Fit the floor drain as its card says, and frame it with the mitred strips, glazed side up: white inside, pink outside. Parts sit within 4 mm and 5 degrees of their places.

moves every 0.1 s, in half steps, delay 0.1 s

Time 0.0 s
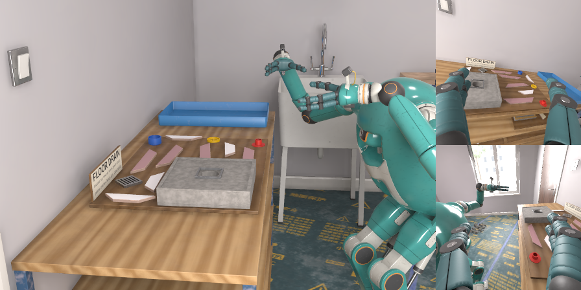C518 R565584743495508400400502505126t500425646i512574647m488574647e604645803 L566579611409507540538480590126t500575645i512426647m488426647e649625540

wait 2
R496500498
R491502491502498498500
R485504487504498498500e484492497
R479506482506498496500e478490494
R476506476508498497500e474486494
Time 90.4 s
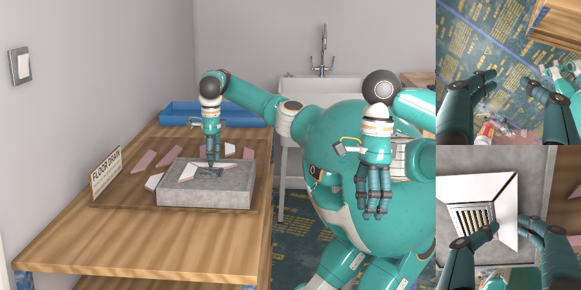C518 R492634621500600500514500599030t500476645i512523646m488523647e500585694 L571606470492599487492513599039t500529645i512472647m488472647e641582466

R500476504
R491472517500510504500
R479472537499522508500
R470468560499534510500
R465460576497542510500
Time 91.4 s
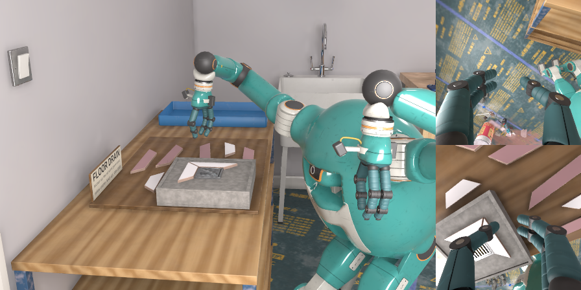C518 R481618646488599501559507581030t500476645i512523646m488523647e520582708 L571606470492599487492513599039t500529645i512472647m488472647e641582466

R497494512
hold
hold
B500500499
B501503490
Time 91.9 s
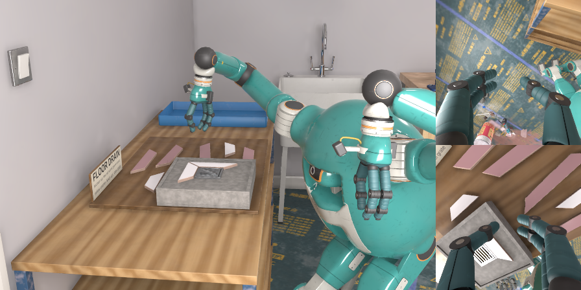C518 R480615650486599501565508575030t500476645i512523646m488523647e523582710 L571606470492599487492513599039t500529645i512472647m488472647e641583466

B503508474
B505513457
B506516444
B507518437
B507519436
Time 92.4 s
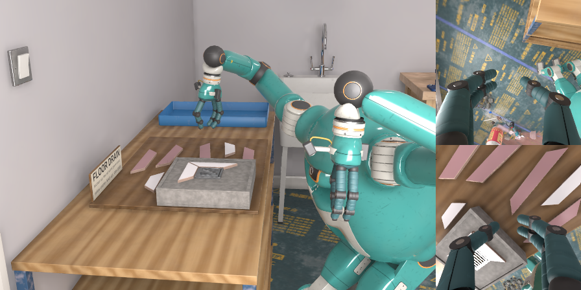C518 R489615661486599503575508565030t500476645i512523646m488523647e536582714 L554606470490599488506513599039t500529645i512472647m488472647e626583458

B507517442
B506514453
B504509469
B501504487
hold
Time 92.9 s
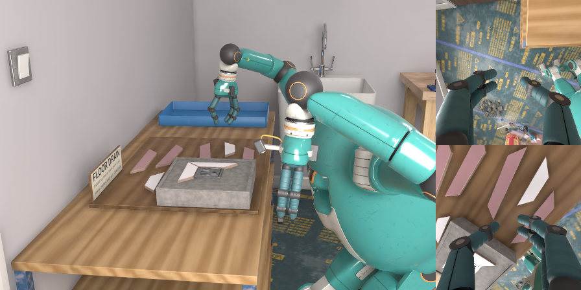C518 R501615672487599506585508551030t500476645i512523646m488523647e560582716 L532606473488599490523513597039t500529645i512472647m488472647e598583448

hold
hold
hold
hold
hold
R501512514498508500500
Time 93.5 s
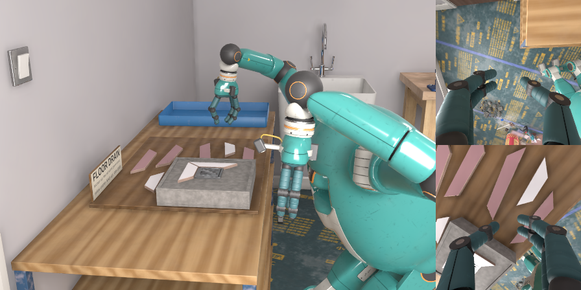C518 R501615672487599506585508552030t500476645i512523646m488523647e560582716 L533606473488599490523513597039t500529645i512472647m488472647e598583448

R504528530496518498500
R507544549496528496500
R510556561496536496500
R513566569494540496500
R517566569494542496500e556500500
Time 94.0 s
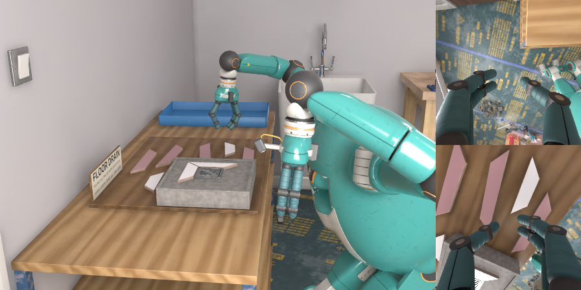C518 R502624682490599505594507534030t500476645i512523646m488523647e570582717 L533606473488599490523513597039t500529645i512472647m488472647e598583448

R516556559496536496500
R513542543496528494500
R510530529494518494500
R507520521494512494500
R503514512496508494500
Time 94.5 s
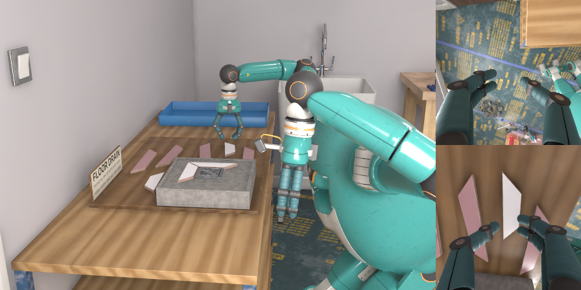C518 R506638696497600502600503505030t500476645i512523646m488523647e579581717 L533606473488599490523513597039t500529645i512472647m488472647e598583448

R502508506498506496500
R500504502
hold
hold
R504516502
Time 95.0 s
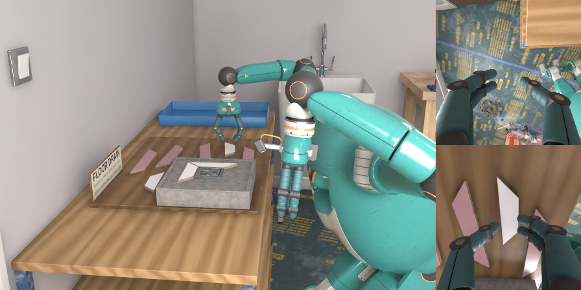C518 R507640698500600500600500500030t500476645i512523646m488523647e578581716 L533606473488599490523513597039t500529645i512472647m488472647e598583448

R508530503500502500500
R506530500
R502524500
R500518500
R500512500
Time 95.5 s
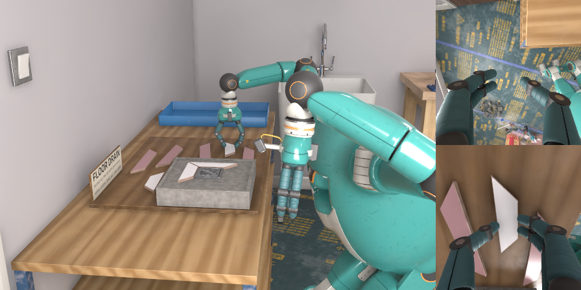C518 R508646698500600500600500499030t500476645i512523646m488523647e579580716 L533606473488599490523513597039t500529645i512472647m488472647e598583448

R500506500
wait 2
Rt500505500i500495500m500495500
hold
Rm500494500
Rt500505500i500495500m500494500
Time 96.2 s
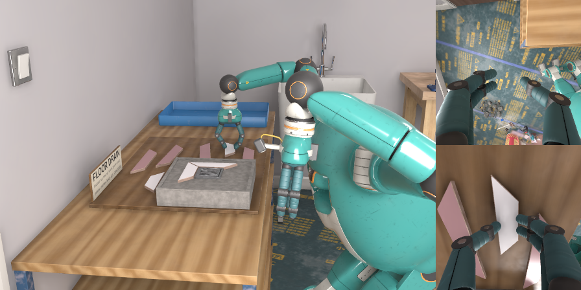C518 R508647698500600500600500499024t500480645i512520647m488521647e579580716 L533606473488599490523513597039t500529645i512472647m488472647e598582448

Rt500504500i500495500
Rt500505498i500496499m500495498
Rt500510496i500492497m500491497
Rt500515493i500488495m500488495
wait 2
R498492500
R496478498502498502500e502506502
R491460491504494504500
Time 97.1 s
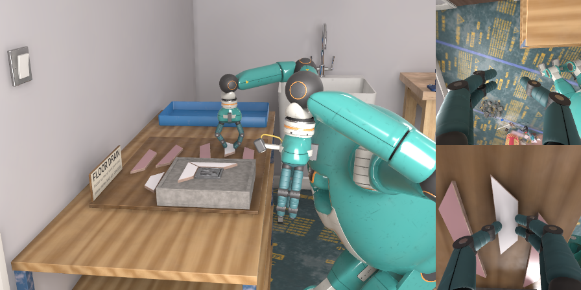C518 R508646698500600500600500499022t500480645i512519647m488519647e579580716 L533606473488599490523513597039t500529645i512472647m488472647e598583448

R481448481505488508500
R465438457511478513500
R446434436515468519500
R438444419513462521500
R438458407511460519500
